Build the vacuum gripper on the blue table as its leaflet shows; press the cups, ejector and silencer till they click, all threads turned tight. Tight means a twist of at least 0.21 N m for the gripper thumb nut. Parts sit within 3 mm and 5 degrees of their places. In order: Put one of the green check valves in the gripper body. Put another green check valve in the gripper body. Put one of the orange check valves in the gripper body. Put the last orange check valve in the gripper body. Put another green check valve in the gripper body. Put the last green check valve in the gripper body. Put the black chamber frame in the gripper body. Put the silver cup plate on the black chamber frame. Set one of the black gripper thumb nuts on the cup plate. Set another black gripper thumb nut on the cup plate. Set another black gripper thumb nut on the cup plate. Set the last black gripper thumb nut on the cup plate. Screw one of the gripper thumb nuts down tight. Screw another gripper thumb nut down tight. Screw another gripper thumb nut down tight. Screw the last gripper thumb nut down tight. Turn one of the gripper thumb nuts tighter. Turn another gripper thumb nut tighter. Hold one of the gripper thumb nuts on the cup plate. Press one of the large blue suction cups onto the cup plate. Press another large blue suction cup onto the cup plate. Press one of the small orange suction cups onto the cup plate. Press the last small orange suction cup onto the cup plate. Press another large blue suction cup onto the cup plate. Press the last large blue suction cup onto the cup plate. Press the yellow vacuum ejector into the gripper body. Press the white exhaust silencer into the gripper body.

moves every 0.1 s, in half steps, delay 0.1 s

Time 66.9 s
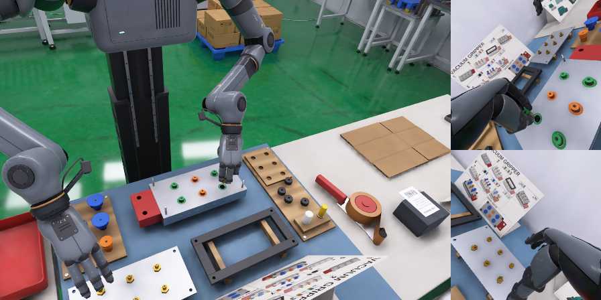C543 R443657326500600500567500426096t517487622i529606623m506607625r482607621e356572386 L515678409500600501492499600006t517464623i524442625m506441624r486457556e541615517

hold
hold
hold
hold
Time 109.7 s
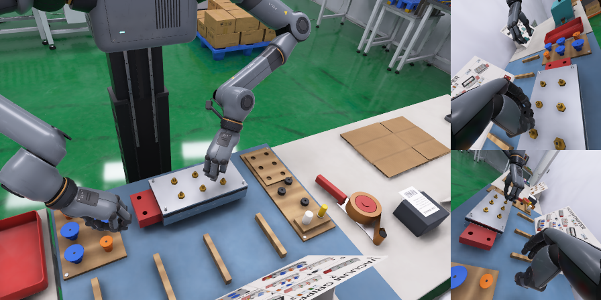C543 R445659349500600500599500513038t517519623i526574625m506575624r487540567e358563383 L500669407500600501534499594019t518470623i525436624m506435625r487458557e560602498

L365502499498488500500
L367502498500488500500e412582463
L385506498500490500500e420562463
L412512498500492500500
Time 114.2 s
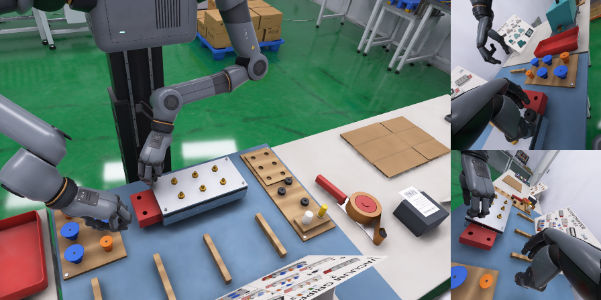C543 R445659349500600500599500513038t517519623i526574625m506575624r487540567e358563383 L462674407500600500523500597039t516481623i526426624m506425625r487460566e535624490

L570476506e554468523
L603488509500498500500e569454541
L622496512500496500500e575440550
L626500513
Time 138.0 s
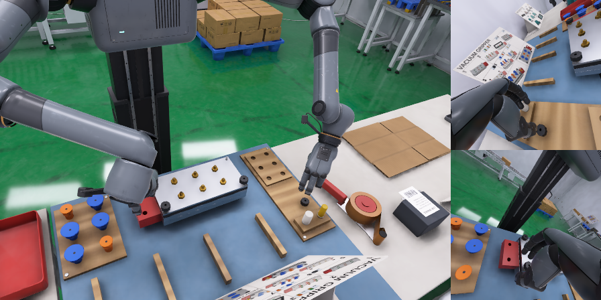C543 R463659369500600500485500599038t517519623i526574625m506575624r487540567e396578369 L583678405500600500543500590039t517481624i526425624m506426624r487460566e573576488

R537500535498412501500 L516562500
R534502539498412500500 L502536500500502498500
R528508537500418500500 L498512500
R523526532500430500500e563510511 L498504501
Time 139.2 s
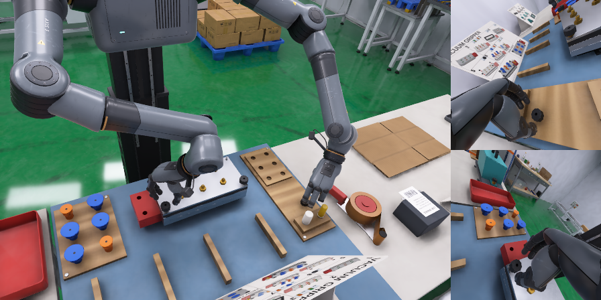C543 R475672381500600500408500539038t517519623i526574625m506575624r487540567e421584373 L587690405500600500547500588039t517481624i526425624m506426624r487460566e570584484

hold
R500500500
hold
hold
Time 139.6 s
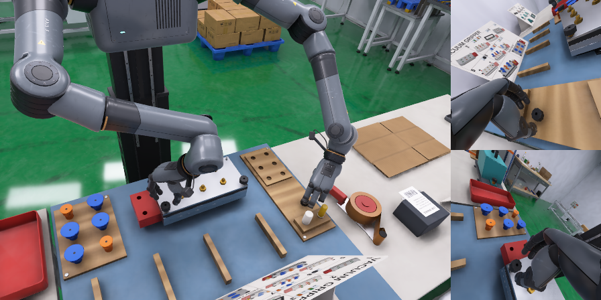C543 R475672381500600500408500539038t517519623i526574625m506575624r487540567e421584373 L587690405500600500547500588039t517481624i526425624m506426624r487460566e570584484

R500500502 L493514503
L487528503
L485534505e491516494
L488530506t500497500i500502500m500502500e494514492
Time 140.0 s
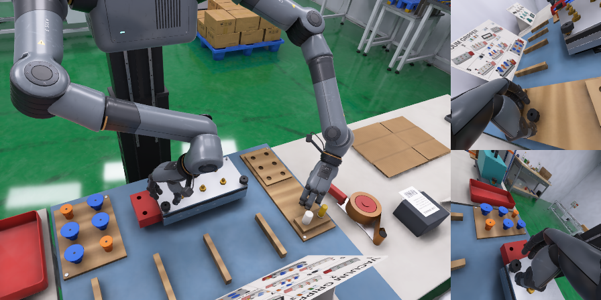C543 R475672381500600500408500539038t517519623i526574625m506575624r487540567e421584373 L585695406500600500547500588039t517481624i526425624m506426624r487460566e569587483

L493520503t500495500i500504500m500504500e493512496
L498508501t500495500m500504500e497506497
L500502500t500496500i500503500m500504500e499500498
Lt500496500i500504500m500504500
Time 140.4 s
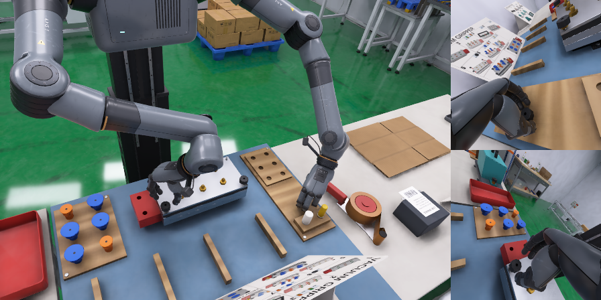C543 R475672381500600500408500539038t517519623i526574625m506575624r487540567e421584373 L584698406500600500547500588030t517476624i526429624m506430624r487460566e568589482

Lt500496500m500504500
Lt500496500i500503500m500504500
Lt500496500i500503500m500504500
Lt500501500i500503500m500499500
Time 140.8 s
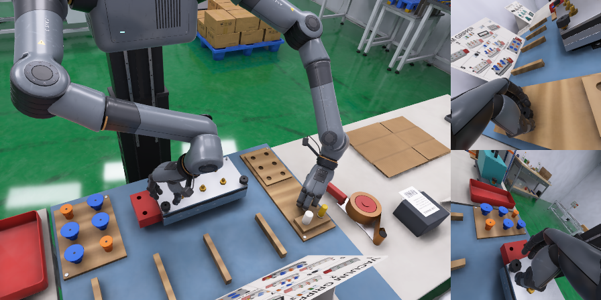C543 R475672381500600500408500539038t517519623i526574625m506575624r487540567e421584373 L584698406500600500547500588023t517473624i525433624m506433625r487460566e568589482

Li500503501m500499500
Li500503501
Li500504500
Li499507500
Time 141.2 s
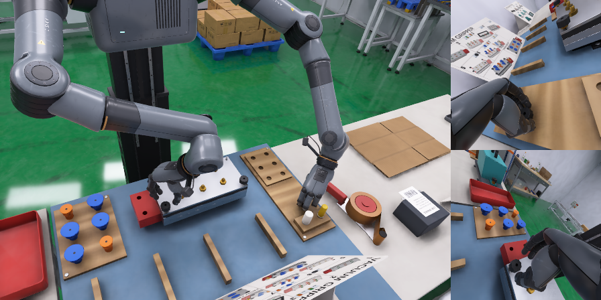C543 R475672381500600500408500539038t517519623i526574625m506575624r487540567e421584373 L584698406500600500547500588024t517475624i525436625m506432625r487460566e568588482

L500496500i499507500
L500484500t500496499i500502499m500501499
L500466500t501490498i500503498m500505499r500500498
L498434501498498500500t501489498i500502498m500506499r500500497
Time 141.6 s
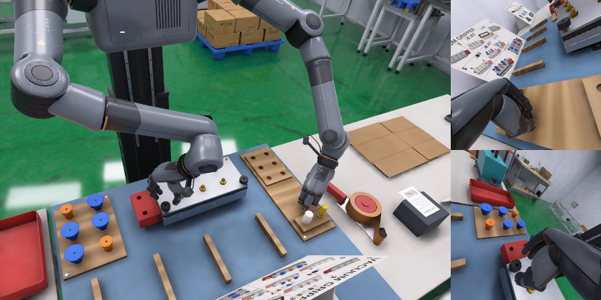C543 R475672381500600500408500539038t517519623i526574625m506575624r487540567e421584373 L584694406500600500547500588017t517471623i525441624m506434624r487459566e569586483

L488410506498496500500t500497501i500503501m500504501r500500501
L465410519500490500500t499500501m500503501r500500502e527404543
L442424528502484500500t499500501i500502501m500504501
L447454525501484502500t500496500i500505500m500505500
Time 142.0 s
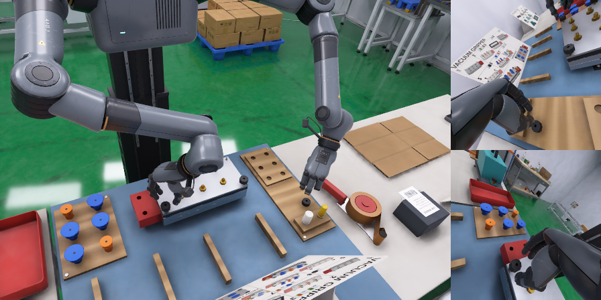C543 R475672381500600500408500539038t517519623i526574625m506575624r487540567e421585372 L578676409501600500540499592009t517467623i524444625m506439625r487460567e575566492

L462480514500490502500m500506500
L475498509500494502500t500496500m500506499
L480498508500494502500t500496500m500506499
L485498511500492500500t500496500m500504500e502478499
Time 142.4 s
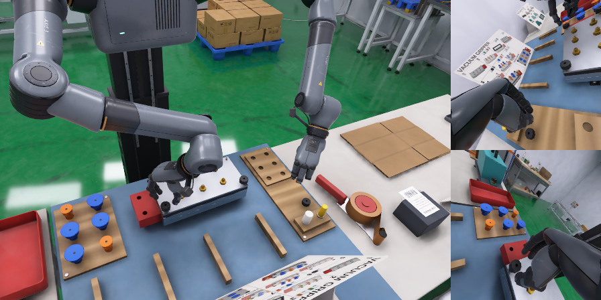C543 R475672381500600500408500539038t517519623i526574625m506575624r487540567e421585372 L571674412500600500534500594000t517462623i524448625m506446624r487459567e575560494

L481496510500492498500t500496500e499486504
Re500498500 L467496509500494502500t500498499i500502499m500501500e497506522
L465496510500494502500t501490497i500506498m500504498r500500498e494524542
L477494511500494500500t502483494i499510496m500508496r500500497e492528552
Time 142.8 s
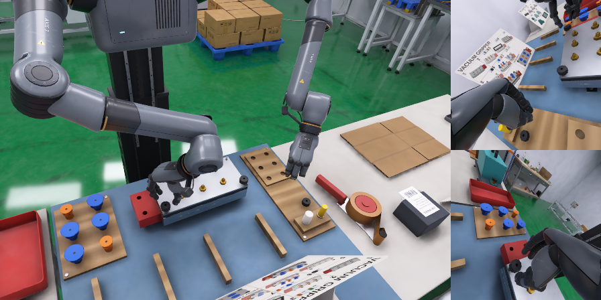C543 R475672381500600500408500539038t517519623i526574625m506575624r487540567e421584373 L566673414500600500530500596000t517460623i524448625m506449624r487459567e574561498

L483494510498494500500t501490497i500506498m500504498
L475496513498492500500t501499499i500502499m500499500r500500497
L456498521500486500500t501499499m500499500r500500497
L440500527500482500500t500499499r500500497e480538553
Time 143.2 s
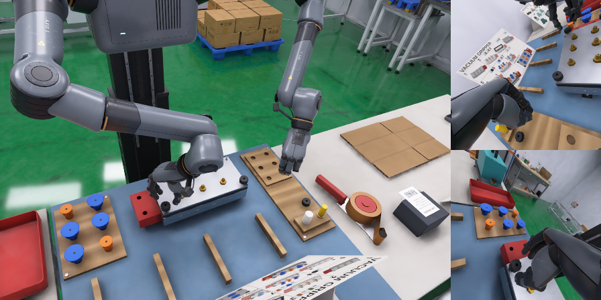C543 R475672381500600500408500539038t517519623i526574625m506575624r487540567e421584372 L560672417500600500523500597000t517459623i524448625m506449624r487459563e572568509

L436500530500480500500m500501500r500499498e478534550
L420500537498476501500e472538559
L397502546498470501500e457558570
L388502550500466500500e444572575
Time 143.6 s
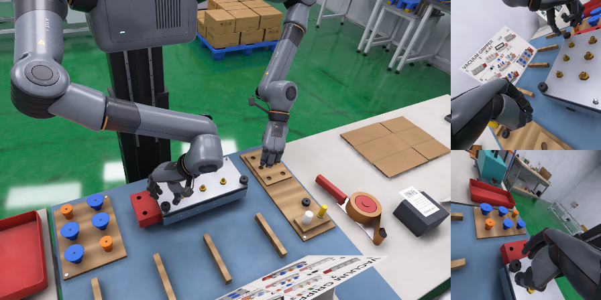C543 R475672381500600500408500539038t517519623i526574625m506575624r487540567e422584373 L542672425500600500505500600000t516460623i524448625m506450624r487458561e565576522

L387502552500464500500e435574569
L406500544500470500500t501497500
L429502533500478500500
L454506520500486500500
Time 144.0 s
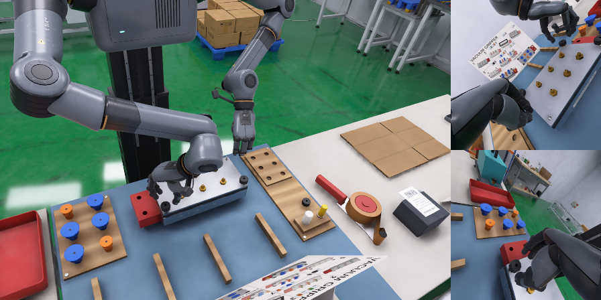C543 R474672381500600500408500539038t517519623i526574625m506575624r487540567e422584373 L522672434500600500482500598000t517460623i524448625m506450624r487458561e553589534

L475506511
L489506504500498500500
L496504501i500503499
hold
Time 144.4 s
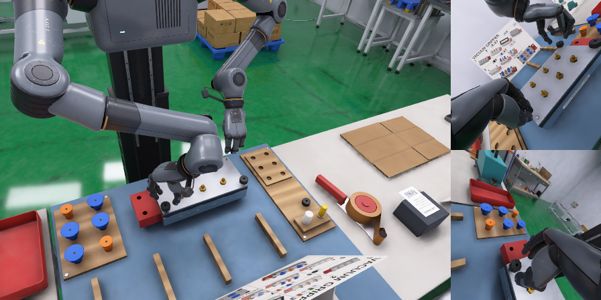C543 R475672381500600500408500539038t517519623i526574625m506575624r487540567e422584373 L519673436500600499479501598000t517459623i524448625m506450624r487458561e550592536

hold
hold
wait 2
L507490497500502500500t500498499i500502499m500499500r500500501
L518482492500506500500t500505500i501495501m500492501r500501502
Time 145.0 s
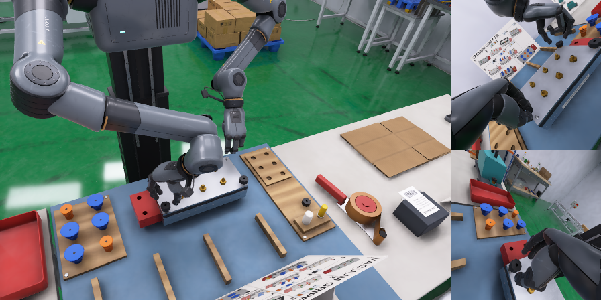C543 R475672381500600500408500539038t517519623i526574625m506575624r487540567e422584373 L519672436500600499480501598000t517459623i524448625m506450624r487458561e550592535

L546486478502516500500t500516500i501485501m500482501r500501505
L576496466502526500500t500521501i502479500m500478501r500501505
L601500454500532500500t500517500i502482499m500483500
L613500448500536500500
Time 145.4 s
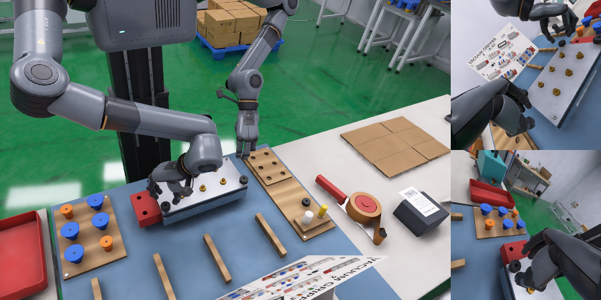C543 R475672381500600500408500539038t517519623i526574625m506575624r487540567e422584373 L534671429500600500497500600032t517477624i526430625m506429625r487460566e561581528

L610498450500536500500
L603496454500534500500e543442430
L583496462500526500500t500501500e530456439
L560498473500518500500e521464452
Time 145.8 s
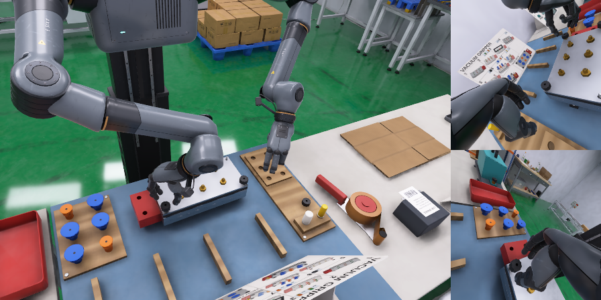C543 R475672381500600500408500539038t517519623i526574625m506575624r487540567e421584372 L555671419500600500521500598038t517481623i526425624m506426625r487460566e570569513

L548500480500514498500e516470457
L543500481500514498500e514470456
R500500500 L543500481500514500500e513468452
L548502480502514500500e510480455
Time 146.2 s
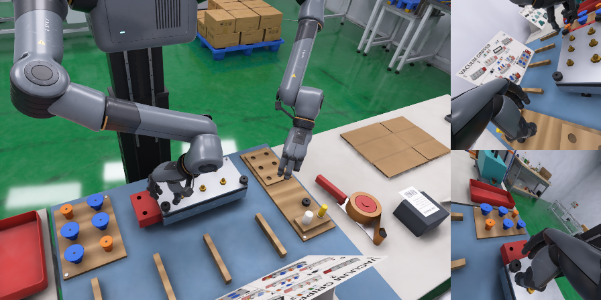C543 R475672381500600500408500539038t517519623i526574625m506575624r487540567e421584372 L565671415500600500531500595039t517481623i526425624m506426625r487460566e574563503

L551506477502516499500e504512464
L549510474502520500500e499540477
L552512477500520500500
L557522476500520500500
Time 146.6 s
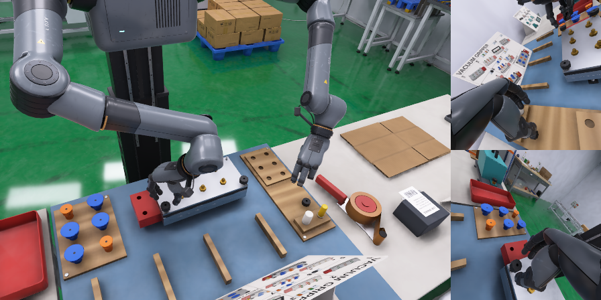C543 R475672381500600500408500539038t517519623i526574625m506575624r487540567e422584373 L576673410500600500544500590039t517481623i526425624m506426625r487460566e574569497

L564542472500520500500
L553566473500518500500
L532568485
L513558497500504498500
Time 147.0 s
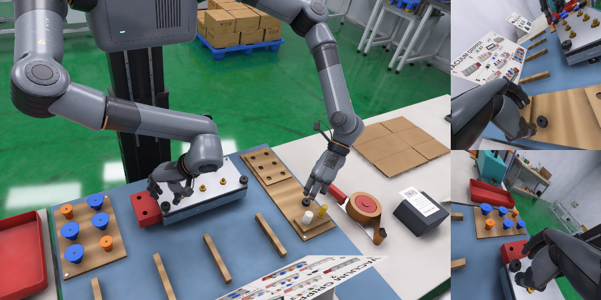C543 R475672381500600500408500539038t517519623i526574625m506575624r487540567e422584373 L587685404499600500554501584039t517481623i526425624m506426625r487460566e570584486

L504536501
L500516502500500498500
L500506502
hold
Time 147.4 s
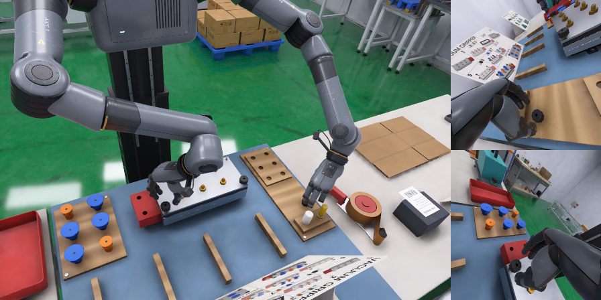C543 R475672381500600500408500539038t517519623i526574625m506575624r487540567e422584373 L587690405500600500555500584039t517481623i526425624m506426625r487460566e568588483

hold
hold
hold
hold
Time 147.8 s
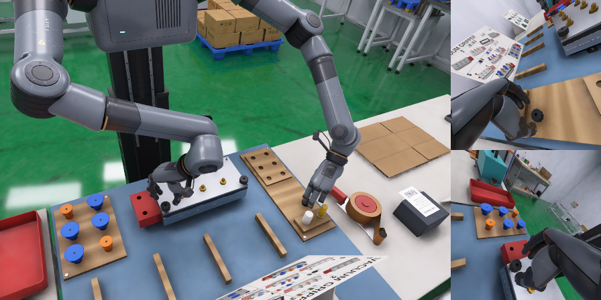C543 R475672381500600500408500539038t517519623i526574625m506575624r487540567e422584373 L587690405500600500555500584039t517481623i526425624m506426625r487460566e568588483

hold
hold
L496514501
L491528504
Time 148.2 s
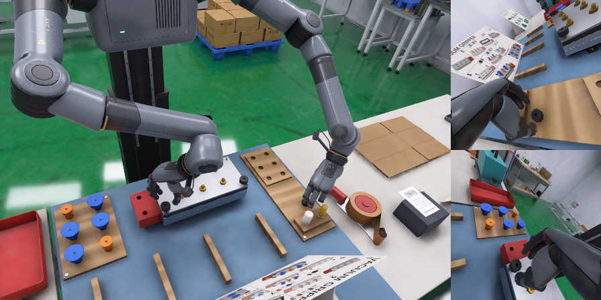C543 R475672381500600500408500539038t517519623i526574625m506575624r487540567e422584373 L587691405500600500555500584039t517481623i526425624m506426625r487460566e568589483

L488534507
L490532506500498500500t500497500i500502500m500503500
L493522503t500495500i500504500m500505500
Li500504500m500505500
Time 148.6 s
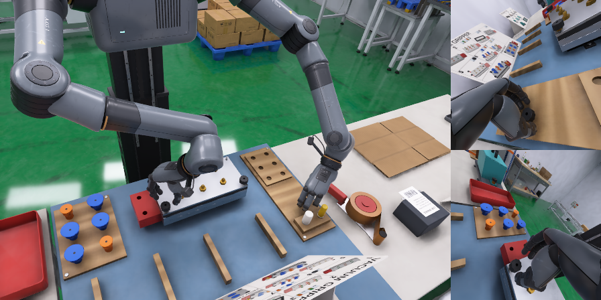C543 R475672381500600500408500539038t517519623i526574625m506575624r487540567e422584373 L585697406500600500554500584035t517479623i526427624m506428625r487460566e566593482

L500500500t500496500i500504500m500505500
Lt500496500i500504500m500505500
Li500504500m500505500
Lt500496500i500504500m500505500
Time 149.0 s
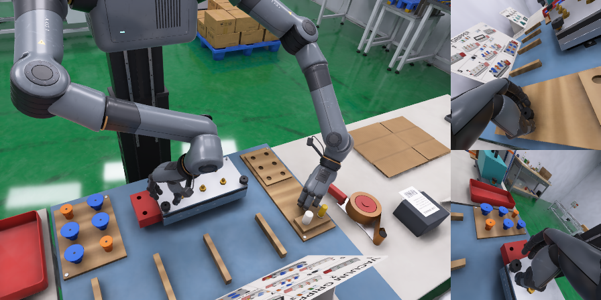C543 R475672381500600500408500539038t517519623i526574625m506575624r487540567e422584373 L585698406500600500554500584025t517474623i525432624m506434625r487460566e566593482

Lt500496500i500504500m500506500
Lt500501500i500504500m500500499
Li500504500
Lt500499500i500500501m500502499
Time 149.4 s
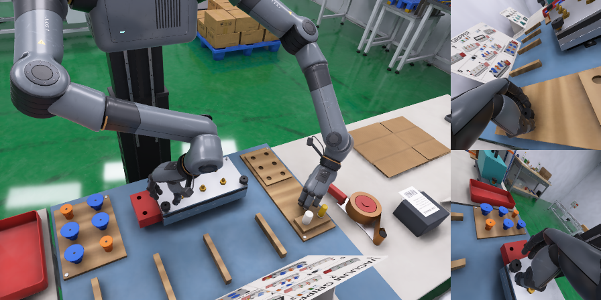C543 R475672381500600500408500539038t517519623i526574625m506575624r487540567e422584373 L585697406500600500554500584023t517475624i525436625m506435625r487460566e566593482

Lt501490498i500502499m500506499r500500499
Lt501485497i500503499m500508499r500500497
L500498500t501488497i500504498m500506498
L498484500t501488497i500505498m500507497r500500497e512484503
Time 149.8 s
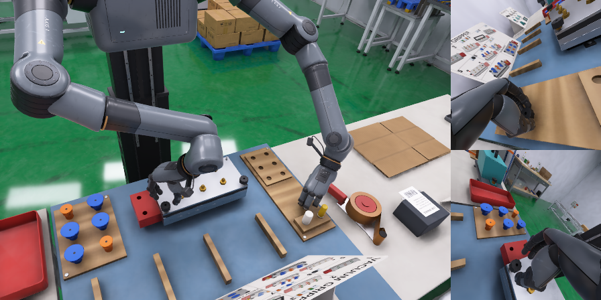C543 R475672381500600500408500539038t517519623i526574625m506575624r487540567e422584373 L585697406500600500554500584020t517472624i525436625m506436625r487460564e566593482

L498466500t501486496i500506498m500509496r500500497
L498434501
L490410508500496500500r500500497
L465408519500488500500t501485496i499507498r500500497
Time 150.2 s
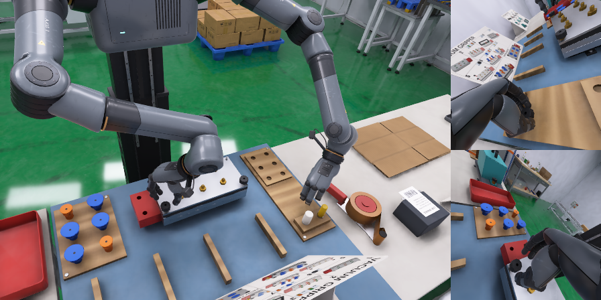C543 R475672381500600500408500539038t517519623i526574625m506575624r487540567e422584372 L584685406501600500553500585019t517472623i525436624m506437625r487460561e571582489

L440424527500480500500t501483495m500510496e521408558
L436454528500480502500t501481494i499508497m500511495r500499498e511428542
L446480522500484502500r500499498e504452526
L455494518500486502500i499508498
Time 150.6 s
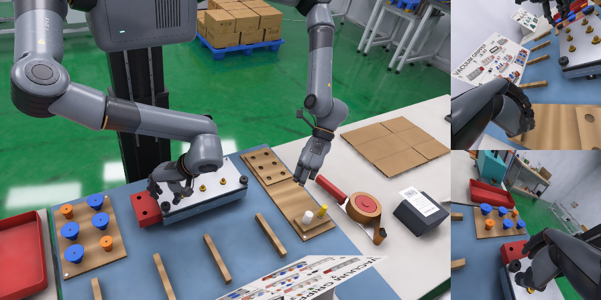C543 R475672381500600500408500539038t517519623i526574625m506575624r487540567e422584373 L573673412501600500541499591018t517472623i525437624m506437625r487459558e574566498

L461494516500486502500r500499499
L459492517500486502500
L452494520500486502500
L443496524500484502500
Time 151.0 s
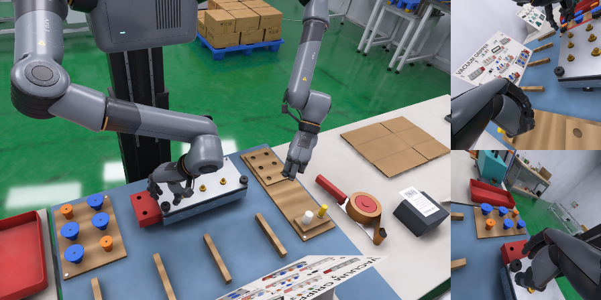C543 R475672381500600500408500539038t517519623i526574625m506575624r487540567e422584372 L564672415500600500531500595018t517472623i525436624m506437625r487458557e573564503

L443498526500482500500
L447500525498482500500
L443500526498480500500
L424502534500474500500
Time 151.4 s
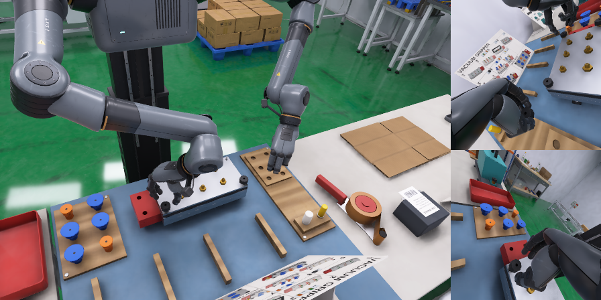C543 R475672381500600500408500539038t517519623i526574625m506575624r487540567e422584373 L551672421500600500518500598018t517472623i525436624m506437625r487458557e568573517

L409502540500468500500
L397500546498464500500
L392500549498462500500
L410500543500466498500
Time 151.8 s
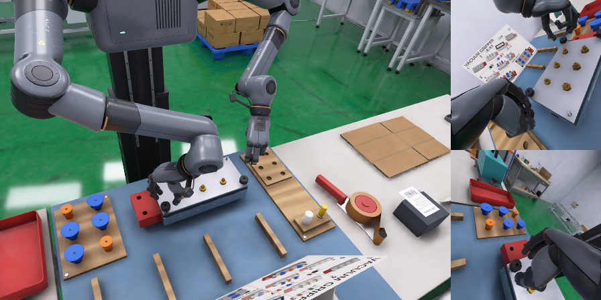C543 R475672381500600500408500539038t517519623i526574625m506575624r487540567e422584372 L530672431499600500492500600018t517472623i525436624m506437625r487458557e554589534

L431502531500476498500
L457506519500486500500
L475508509500492500500
L491506504
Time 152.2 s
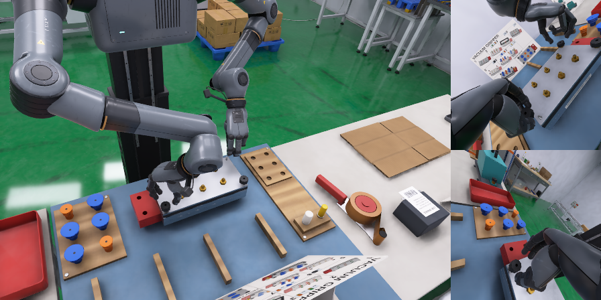C543 R475672381500600500408500539038t517519623i526574625m506575624r487540567e422584373 L519673435500600500479500598018t517472623i525436624m506437625r487458557e542597540

hold
L498502501
hold
hold
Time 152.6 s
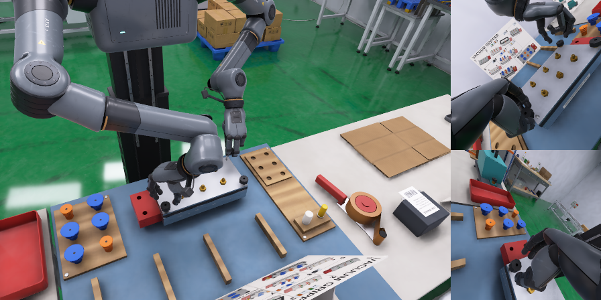C543 R475672381500600500408500539038t517519623i526574625m506575624r487540567e422584372 L519673436500600500479500598018t517472623i525436624m506437625r487458557e542597540

hold
Lm500512495r500499499
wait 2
L497508497
L491516496
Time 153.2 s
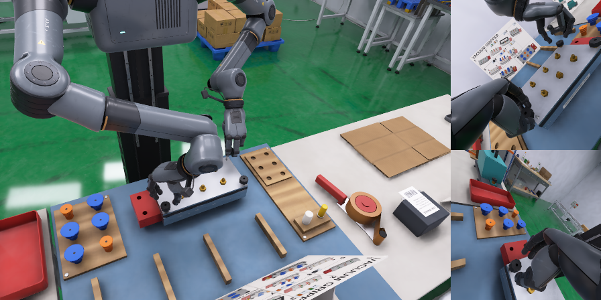C543 R475672381500600500408500539038t517519623i526574625m506575624r487540567e422584372 L519674435500600500479500598018t517472623i525437624m506437625r486457556e541598540

L493518496
L496518499
L500514500
L500510500
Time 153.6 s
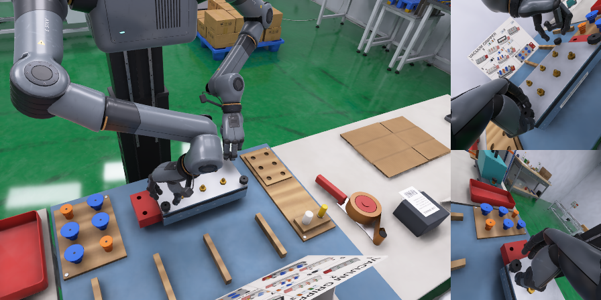C543 R475672381500600500408500539038t517519623i526574625m506575624r487540567e422584372 L518678435500600500479500598018t517472623i525437624m506437625r486457556e539600539

L500506500
hold
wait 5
L500502500
L500504500t500486497i500505499m500510496
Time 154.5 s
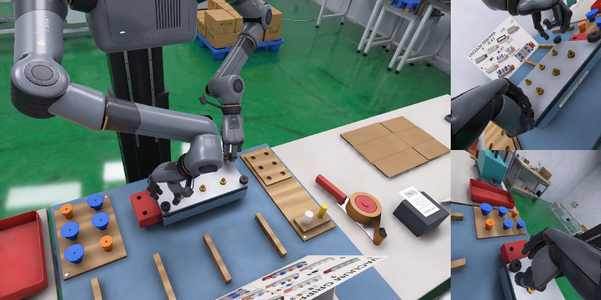C543 R475672381500600500408500539038t517519623i526574625m506575624r487540567e422584372 L518678435500600500479500598018t517472623i525437624m506437625r486457556e539601539

L500504500t500495499i500502500m500503499
Lt500501500i500499500m500499500
L500500500t500501500i500499500
Lt500501500i500498500m500498500
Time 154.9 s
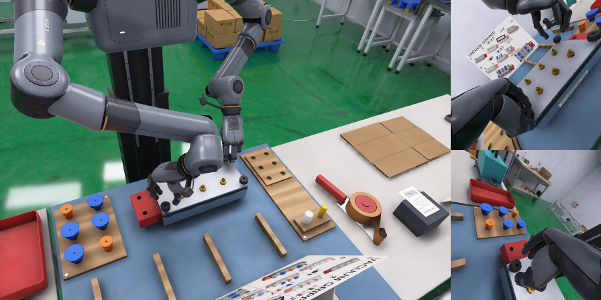C543 R475672381500600500408500539038t517519623i526574625m506575624r487540567e422584372 L517679435500600500479500598023t517474624i525435625m506435625r486457556e539601539

Lt500502500i500497500m500498500
Lt500505500i501494500m500492500r500501502
Lt500509500i501492500m500490500r500501505
Lt500506500m500492500r500501506
Lt500503500r500501505
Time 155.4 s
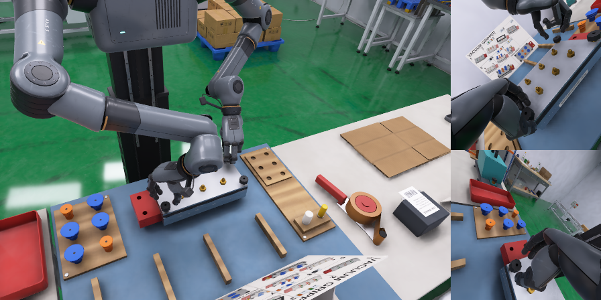C543 R475672381500600500408500539038t517519623i526574625m506575624r487540567e422584372 L517679435500600500479500598038t517481624i526427625m506426625r487458560e539601539

Lr500501505
Li500499500r500501504
Lr500501504
hold
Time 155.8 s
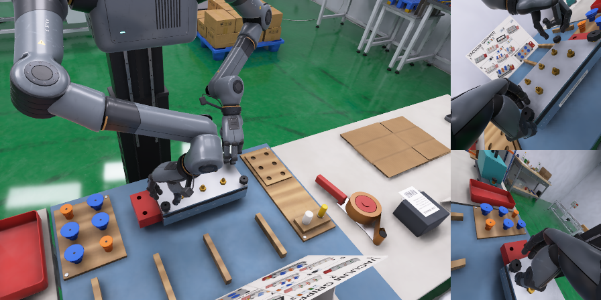C543 R475672381500600500408500539038t517519623i526574625m506575624r487540567e422584372 L517679435500600500479500598040t517481624i526426625m506425625r487459566e539601539

hold
L500500500501454502500e439538508
L500500498501410502500
L498500500500392500500e346582491
